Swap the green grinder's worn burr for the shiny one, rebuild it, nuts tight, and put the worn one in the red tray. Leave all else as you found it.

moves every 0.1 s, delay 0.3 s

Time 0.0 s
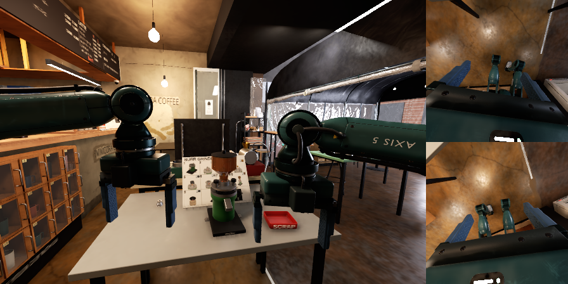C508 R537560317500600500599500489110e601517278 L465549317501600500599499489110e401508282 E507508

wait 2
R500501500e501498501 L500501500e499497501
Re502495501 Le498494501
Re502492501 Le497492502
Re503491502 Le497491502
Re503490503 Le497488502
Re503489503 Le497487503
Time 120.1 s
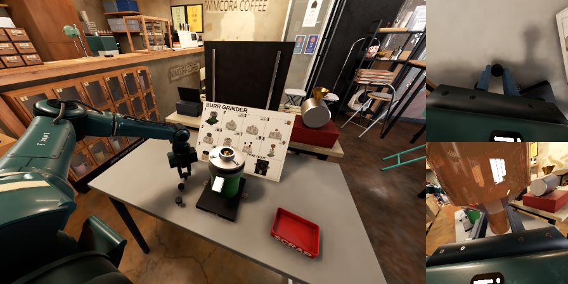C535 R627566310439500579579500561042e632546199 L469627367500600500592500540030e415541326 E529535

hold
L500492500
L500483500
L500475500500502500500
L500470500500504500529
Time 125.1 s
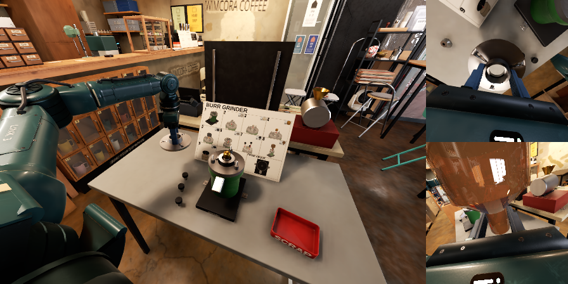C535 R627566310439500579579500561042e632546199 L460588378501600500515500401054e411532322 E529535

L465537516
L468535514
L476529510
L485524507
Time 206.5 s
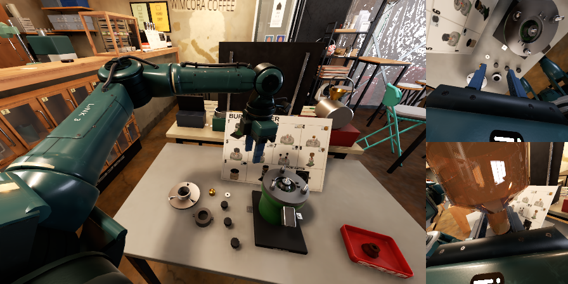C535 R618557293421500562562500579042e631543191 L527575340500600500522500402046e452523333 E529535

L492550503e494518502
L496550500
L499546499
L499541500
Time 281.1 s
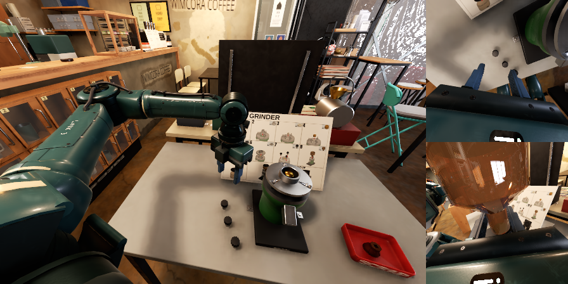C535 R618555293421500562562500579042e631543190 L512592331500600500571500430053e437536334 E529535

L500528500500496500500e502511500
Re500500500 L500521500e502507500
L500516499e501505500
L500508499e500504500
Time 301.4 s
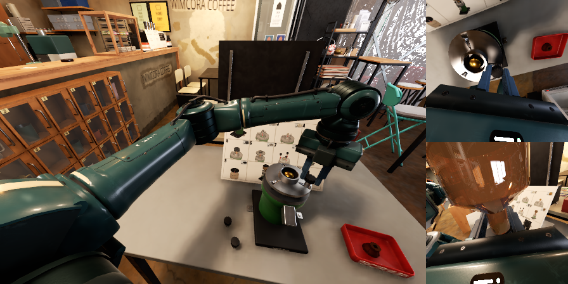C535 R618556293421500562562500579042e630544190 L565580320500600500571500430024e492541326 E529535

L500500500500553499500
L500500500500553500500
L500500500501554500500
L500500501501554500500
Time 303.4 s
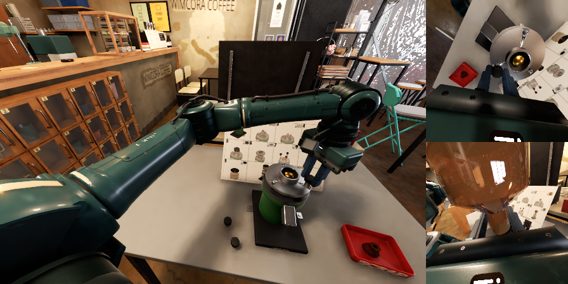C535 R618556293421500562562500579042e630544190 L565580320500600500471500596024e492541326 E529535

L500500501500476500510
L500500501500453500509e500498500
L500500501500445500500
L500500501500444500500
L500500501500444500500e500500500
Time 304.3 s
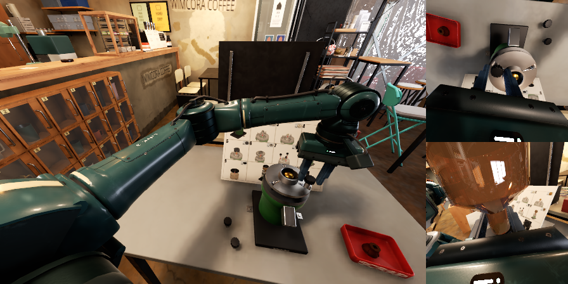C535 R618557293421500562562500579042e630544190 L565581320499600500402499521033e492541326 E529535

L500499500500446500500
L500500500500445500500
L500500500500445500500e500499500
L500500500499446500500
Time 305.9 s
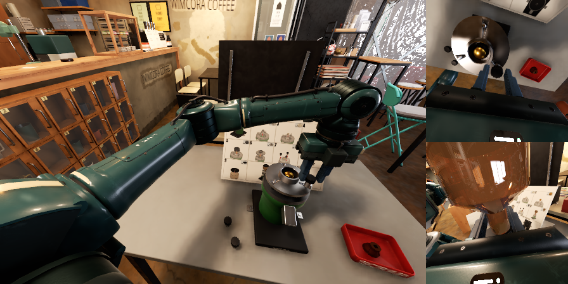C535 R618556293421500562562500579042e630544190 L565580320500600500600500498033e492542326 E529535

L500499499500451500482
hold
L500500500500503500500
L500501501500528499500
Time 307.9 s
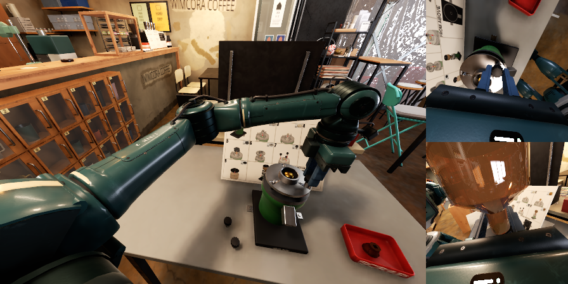C535 R618556293421500562562500579042e630544191 L565580320500600500477500403024e492541326 E529535

L500501500500553499500e498498501
L500501500500554499500
L500501500501554499500
L500501500501553499500
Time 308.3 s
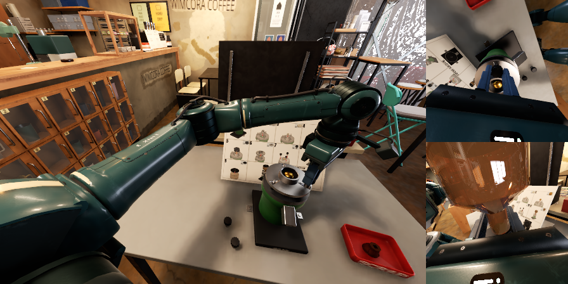C535 R618556293421500562562500579042e630544190 L565580320499600500414499450024e492541326 E529535

L500501500500553499500
L500501500500554499500e498499501
L500501500500554499500
L500501500500554499500
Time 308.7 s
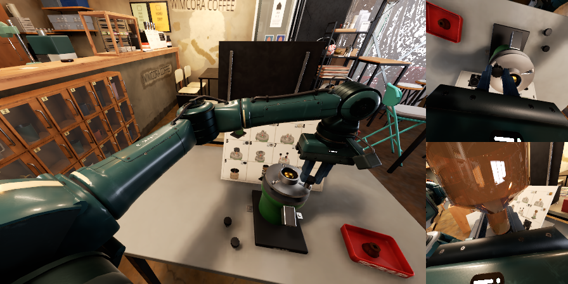C535 R618556293421500562562500579042e630544190 L565580320499600500404499528024e492541326 E529535

L500501500500550500500
L500501500500531500500
hold
hold
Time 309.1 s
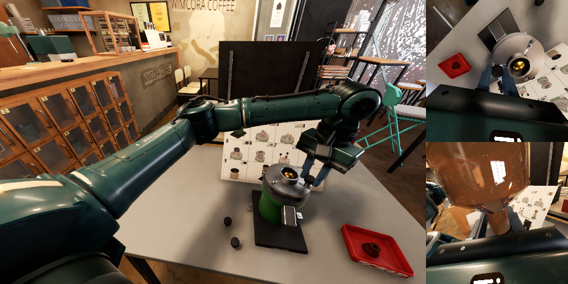C535 R618556293421500562562500579042e630544190 L565580320500600500455500589024e492541326 E529535

hold
L500501501500477500510e500498500
L500501500500454500509
L500500500500446500500
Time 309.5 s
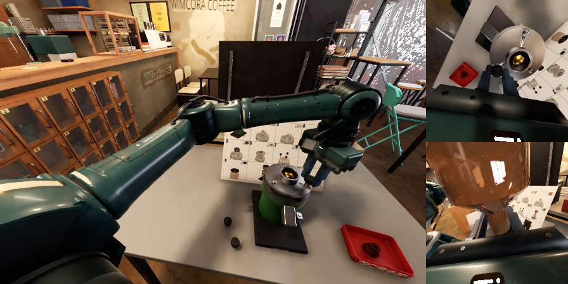C535 R618556293421500562562500579042e630544190 L565580320500600500471500596024e492541326 E529535

L500500500500445500500e500499500
L500500500500445500500
L500499500500445500500
L500500499500446500500
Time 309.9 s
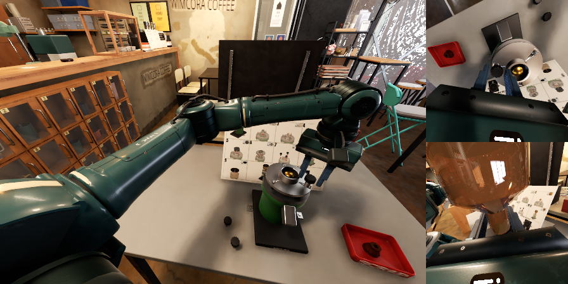C535 R618555293421500562562500579042e630544190 L565580320499600500419499559033e492540326 E529535

L500500499500446500500e500499500
L500500500500445500500
L500499501500445500500
L500500500500446500500e500500500
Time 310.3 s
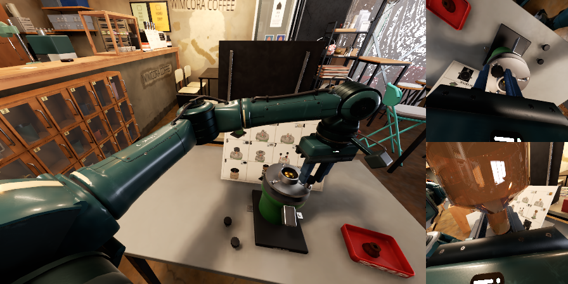C535 R618556293421500562562500579042e630544190 L565580320499600500402499480033e492541326 E529535

L500500500500446500500
L499500500500445500500
L500500500499445500500e500500500
L500500500499446500500
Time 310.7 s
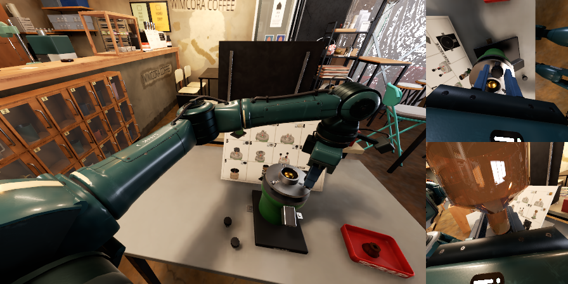C535 R618556293421500562562500579042e630544190 L565581320500600500449500414033e492541326 E529535

L500499500500446500500
L500499500500445500500
L500500500500445500500e500500500
L500501500500446500500
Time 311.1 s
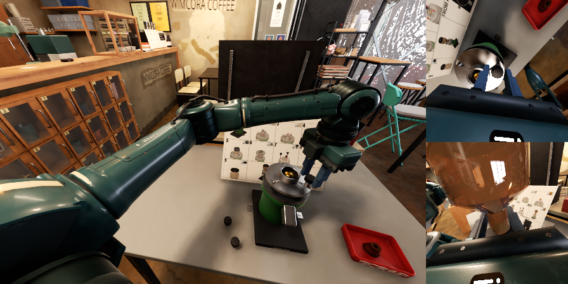C535 R618556293421500562562500579042e630544190 L565580320500600500529500404033e492541326 E529535

L499500500500446500500e498497501
L499500500500446500500
L500500500500445500500
L501500499499445500500
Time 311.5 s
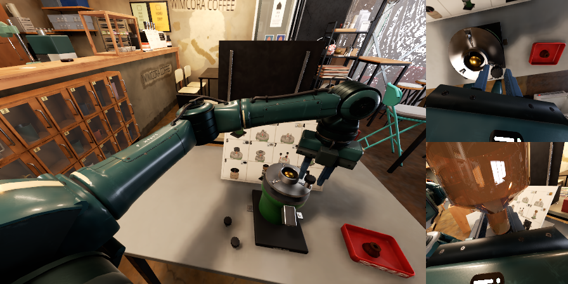C535 R618556293421500562562500579042e630544190 L565580320500600500590500457033e492541326 E529535

L500500499499446500500
Re500500501 L499500500500446500500e499499500
L500500500500450500482
hold
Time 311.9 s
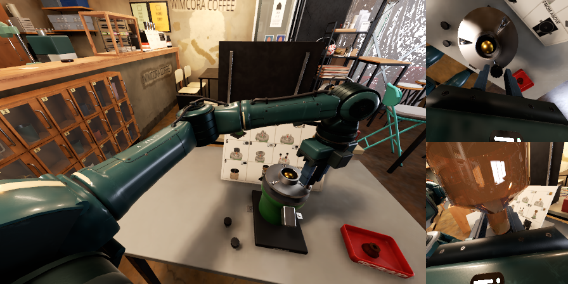C535 R618557293421500562562500579042e630544190 L565581320500600500592500538033e492542326 E529535

L500500500500503500500
L500500501500528500500
L500500501500544499500
L500500500501550499500
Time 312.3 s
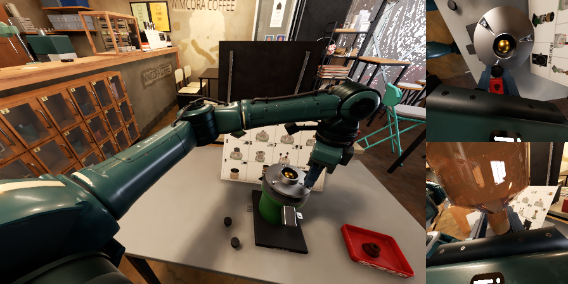C535 R618556293421500562562500579042e630544191 L565580320500600500561500580024e492542326 E529535

L500500500501551500500e500496500
L500500500501551500500
L500500500500551499500
L500500500500551499500
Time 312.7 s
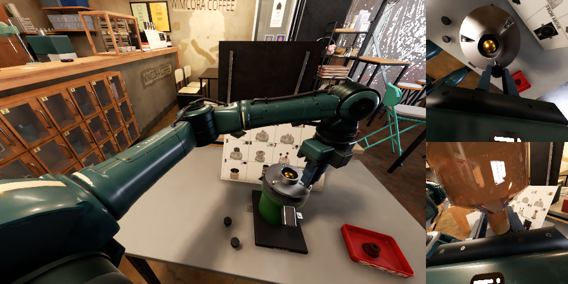C535 R618556293421500562562500579042e630544190 L565580320500600500596500526024e492542326 E529535

L500500500500551499500
L500500500500551499500
L500500500500551499500e498497501
L500500500500552500500
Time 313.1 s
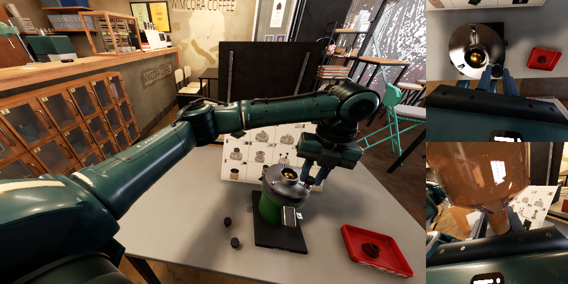C535 R618557293421500562562500579042e630544191 L565581320500600500587500451024e492542326 E529535

L500500500500552500500
L500500500500551500500
L500500500500551500500
L500500500500551500500
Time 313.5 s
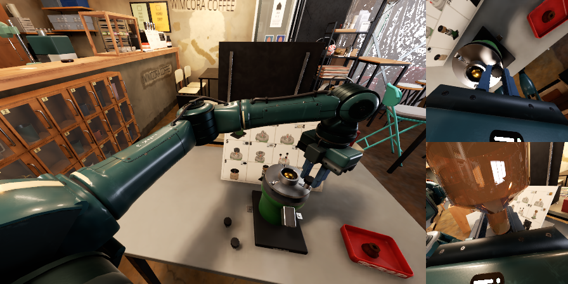C535 R618557293421500562562500579042e630544191 L565581320500600500527500404024e492542326 E529535

L500500500500551500500e499497500
L500500500500551499500
L500500501500551499500
L500500501500551500500
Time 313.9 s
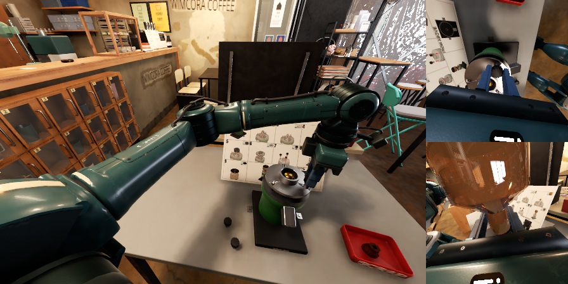C535 R618557293421500562562500579042e630544191 L565581320500600500452500412024e492542326 E529535

L500500501501551500500
L500500500501551499500e498497501
L500500501501551499500
L500500501500551499500
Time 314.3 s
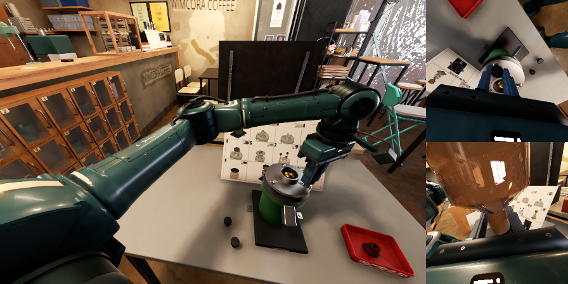C535 R618556293421500562562500579042e631544191 L565580320500600499404499471024e492541326 E529535

L500500501500549499500
L500500501500538499500
L500500501500527499500
L500500501500522499500
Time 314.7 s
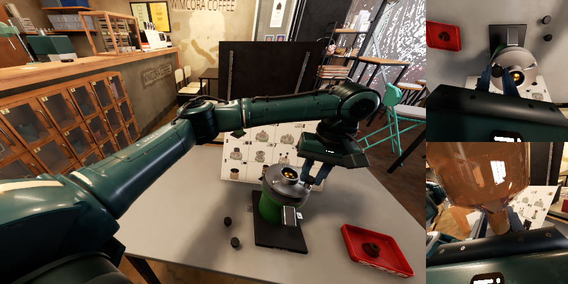C535 R618556293421500562562500579042e630544191 L565581320499600500411499547024e492541326 E529535

L500500501500520499500
L500500501500520499500
L500500501500520499500
L500500501500520499500e498498501
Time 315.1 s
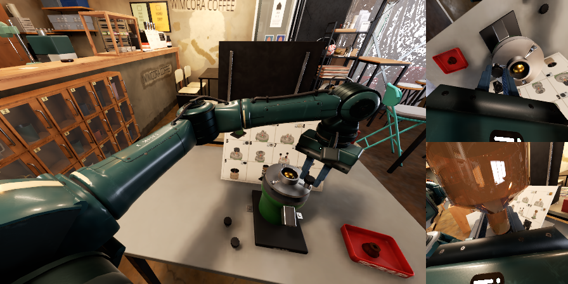C535 R618556293421500562562500579042e630544191 L565581320499600500438500579024e492541326 E529535

L500501501500519499500
L500501501500512500500
hold
hold
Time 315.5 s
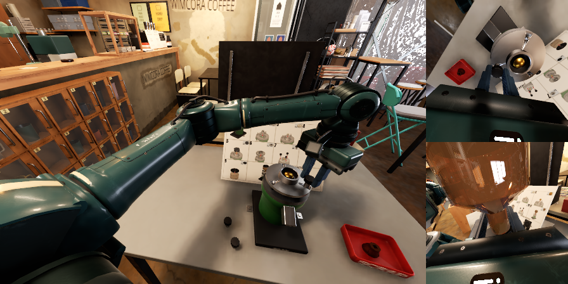C535 R618556293421500562562500579042e630544191 L565581320500600500465500594024e492541326 E529535

L500500501500478500510
L500500501500457500509
L500500500500449500500e500498500
L500500499500449500500
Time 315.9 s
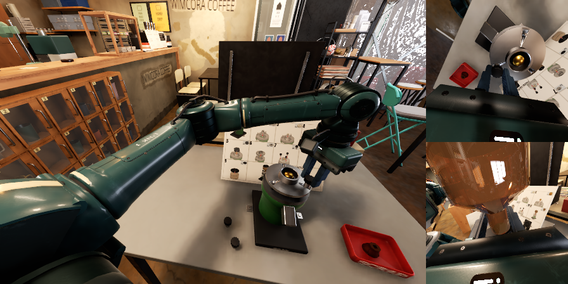C535 R618556293421500562562500579042e630544191 L565581320500600500468500595024e492541326 E529535

L500500500500449500500
L500500500500449500500
L500500500500450500500e500498500
L500500499500450500500
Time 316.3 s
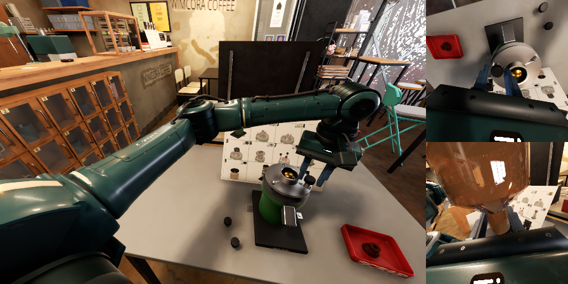C535 R618556293421500562562500579042e630544191 L565580320500600500412500547033e492540326 E529535

L500499500500450500500
L500500500499454500482
hold
L500500500500501500500
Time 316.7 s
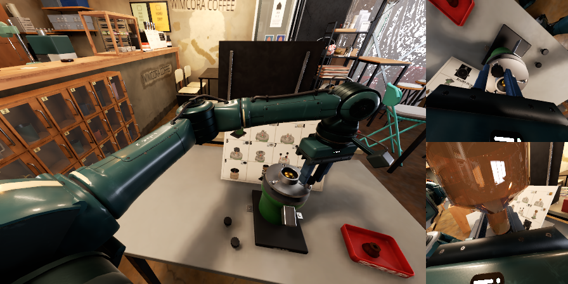C535 R618556293421500562562500579042e630544190 L565580320500600500404500472033e492540326 E529535

L500500500501515500500
L500500500501519500500
L500500500500520499500
L500500500500520499500
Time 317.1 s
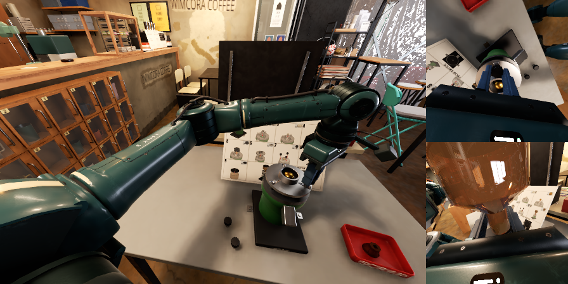C535 R618556293421500562562500579042e631544190 L565580320500600499415499447024e492541326 E529535

L500500500500520500500e500495500
L500500500500520500500
L500500500500520499500
L500500500500519499500
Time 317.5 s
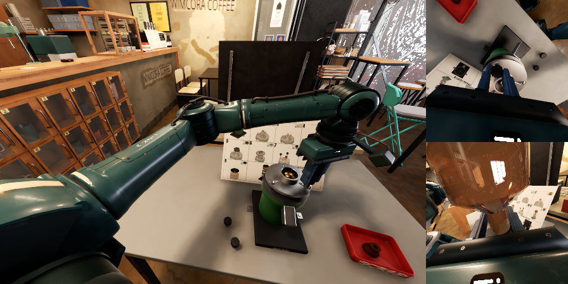C535 R618556293421500562562500579042e630544190 L565580320499600500402499478024e492541326 E529535

L500500500500519500500
L500500500500520500500
L500500500500520499500
L500500500500519499500
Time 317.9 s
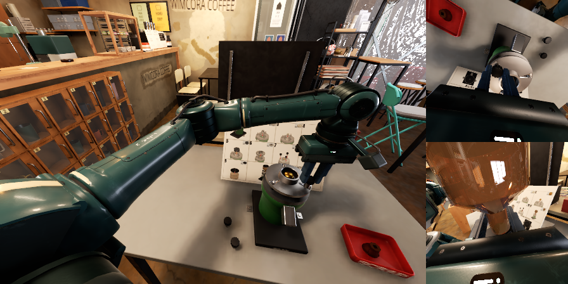C535 R618556293421500562562500579042e630544190 L565581320499600500400499508024e492540326 E529535

L500500500500519500500
L500500500500520499500
L500500500500520499500
L500500500500519500500
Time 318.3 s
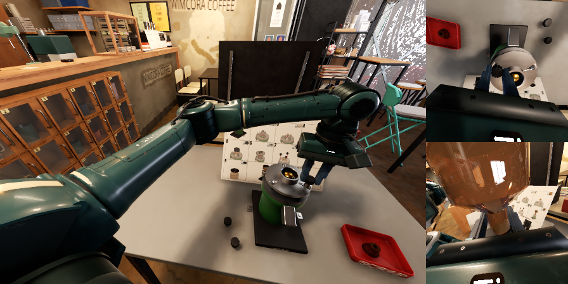C535 R618556293421500562562500579042e630544190 L565581320499600500407499537024e492541326 E529535

L500500500500519500500
L500500500500520499500
L500500500500520499500
L500500500500519500500
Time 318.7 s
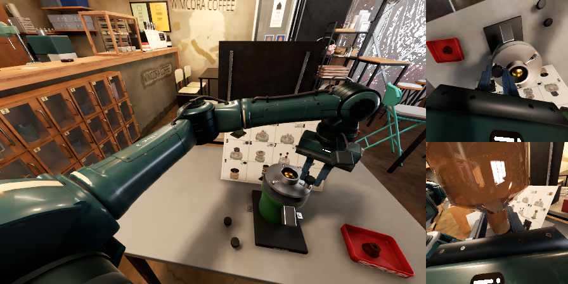C535 R618556293421500562562500579042e630544190 L565581320499600500422500563024e492541326 E529535

L500500500500519500500
L500500500500519500500e500497500
L500500500500515500500
L500500500500510500500
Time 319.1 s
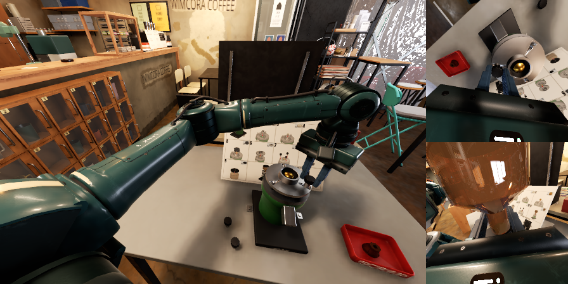C535 R618556293421500562562500579042e630544190 L565581320500600500445500583024e492541326 E529535

L500500500500499500500
hold
R500500500
hold
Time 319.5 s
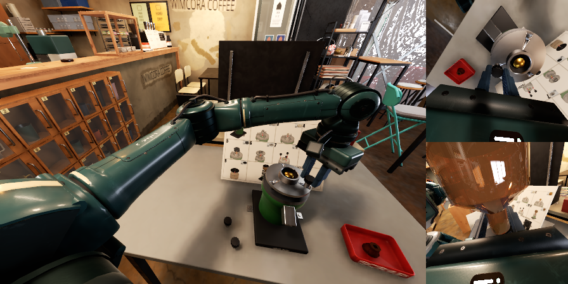C535 R618556293421500562562500579042e630544190 L565580320500600500461500592024e492540326 E529535

hold
L500500500500506500500
L500500500500513500500
L500500500500516500500
L500500500500516500500
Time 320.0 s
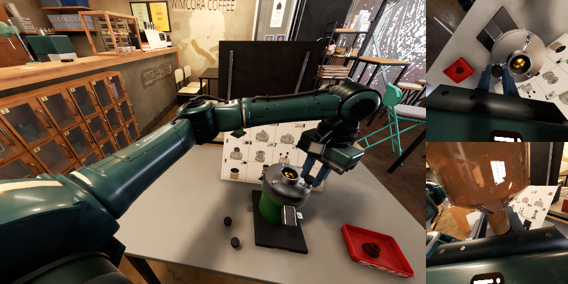C535 R618556293421500562562500579042e630544190 L565580320500600500459500591024e492540326 E529535

L500500500500516500500
L500500500500514500500
L500500500500509500500
hold
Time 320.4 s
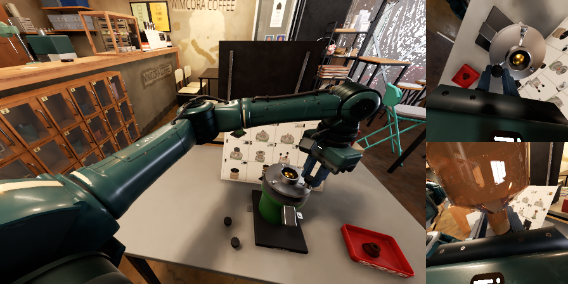C535 R618556293421500562562500579042e630544190 L565580320499600500480500598024e492541326 E529535

hold
L500500500500502500512
hold
hold
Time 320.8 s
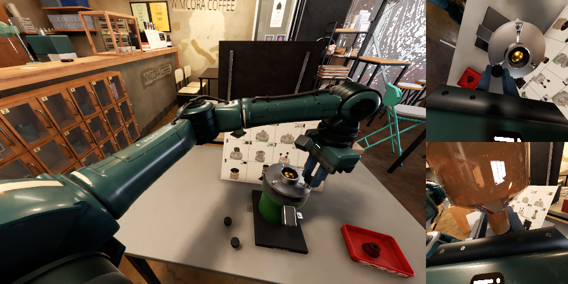C535 R618556293421500562562500579042e630544190 L565580320499600500489500599024e492541326 E529535

hold
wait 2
L500491500
L498484500500498500517
L490482496500492499500
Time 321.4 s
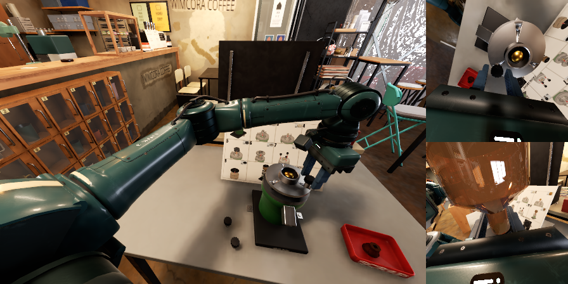C535 R618556293421500562562500579042e630544190 L565580320499600500491500600036e492541326 E529535

L481485493500483499500e481486509
L468491488500473500500e471484513
L458497483499465501500e464492515
L453499482499460500500e463498514
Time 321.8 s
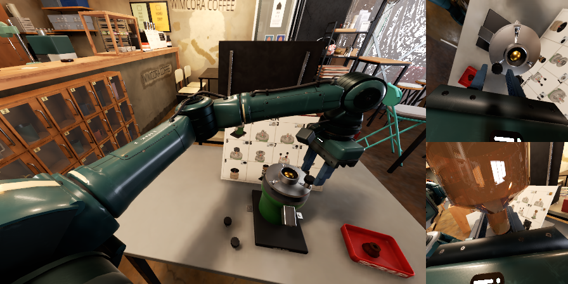C535 R618556293421500562562500579042e630544191 L564575319500600500486500599046e491538326 E529535

L452500481499458500500e461498512
L453503481499457501500
L455508482499456501500
L461515485499456501500
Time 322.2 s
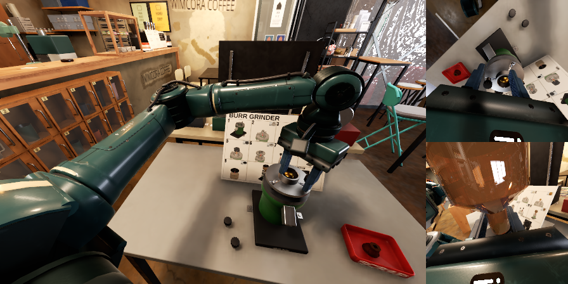C535 R618556293421500562562500579042e630544190 L547573312501600500440500580053e476534332 E529535

L467522487499456501500
L474530489499455500500e478509502
L480537491499455500500e481512502
L486543494499457500500
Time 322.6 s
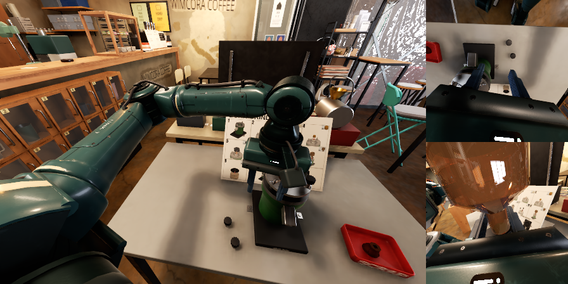C535 R618556293421500562562500579042e631544191 L528576305501600500403500526053e461535335 E529535

L491548496499458500500
L493549497499458500500e494534499
L494546497499461500500e494534498
L496538497499472500500e498524497
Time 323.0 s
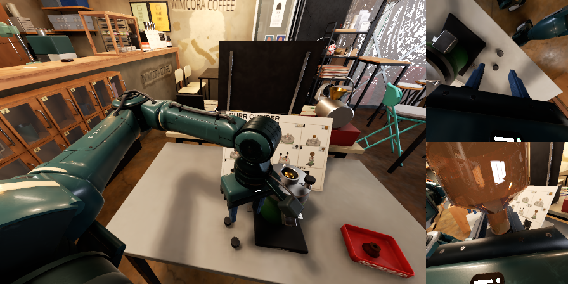C535 R618556293421500562562500579042e631544191 L519592301501600500408501460053e452541336 E529535

L498529498500483500500
L499521499500492500500
L499515500500497500500
L500508500
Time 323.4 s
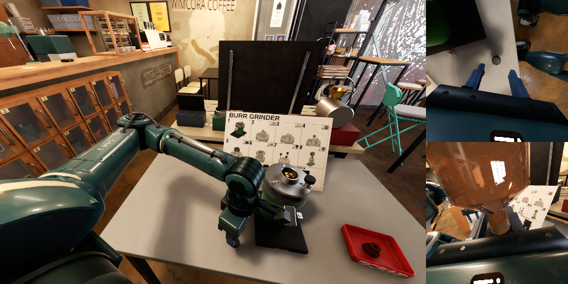C535 R618556293421500562562500579042e631544190 L516612300500600500443500418053e450554335 E529535

hold
L500500500
hold
hold
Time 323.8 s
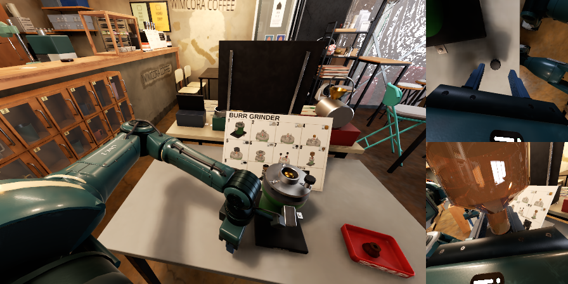C535 R618556293421500562562500579042e630544190 L516619300500600500450500413053e450558335 E529535

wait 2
L500506502500500500486
L500513503
L500515502
L499513501
L499508500
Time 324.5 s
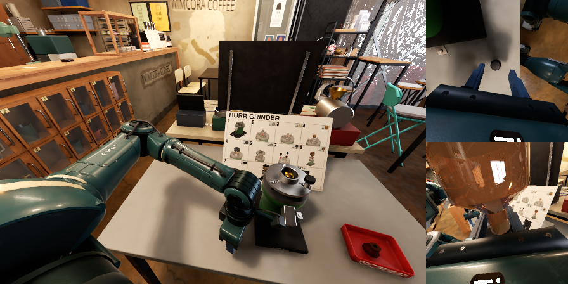C535 R618556293421500562562500579042e630544190 L516620300500600500450500414051e450558335 E529535

hold
hold
L500499500500500500476
hold
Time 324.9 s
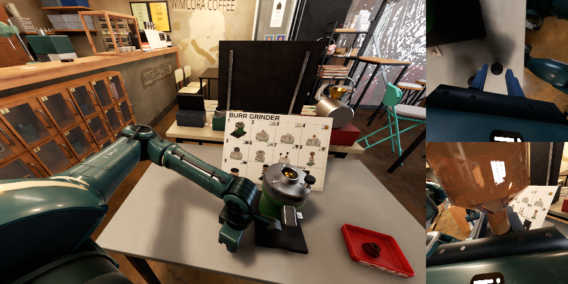C535 R618556293421500562562500579042e630544190 L516626301500600500450500414039e449561334 E529535

hold
L501500500
hold
hold
